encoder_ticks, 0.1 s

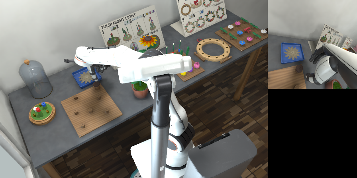R joints -28 17 100 -59 62 69, 643 185 133, -1 0 -100, 82 -57 -1, 50, tips 21 31 177, 33 102 178, 9 102 178, -14 57 94, -30 55 85. Torso joints 398. Base. Camera -375 340 1153, 61 -22 -76, -40 -92 -5
1732,2240,3189,1381,2750,2832,50,21,31,177,33,102,178,9,102,178,-14,57,94,-30,55,85,398,0,0,2048

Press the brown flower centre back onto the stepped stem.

1722,2288,3176,1369,2719,2887,50,22,31,177,33,102,178,9,102,178,-15,57,94,-29,56,84,399,0,0,2048
